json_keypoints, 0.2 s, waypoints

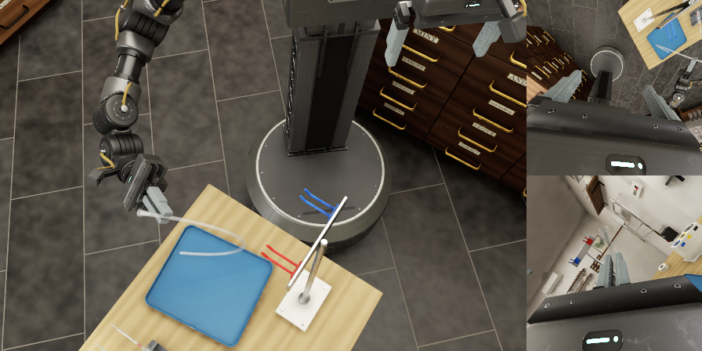R 430 -452 278, 85 44 28, 50 -54 -68, 6. L 386 -26 631, 0 0 -100, 0 -100 0, 110. Camera 781 -305 1160, -42 5 -91, 13 99 0
{"right": {"points": [327.8, -505.0, 245.2, 423.6, -444.9, 287.3, 436.7, -459.0, 269.4]}, "left": {"points": [386.2, -26.2, 750.8, 386.1, -91.1, 630.8, 386.2, 38.9, 630.9]}}

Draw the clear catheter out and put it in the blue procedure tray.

{"right": {"points": [322.0, -481.5, 230.3, 428.6, -438.8, 266.4, 436.1, -449.0, 250.9]}, "left": {"points": [386.1, -26.1, 750.9, 386.1, -91.1, 630.9, 386.1, 38.9, 630.9]}}
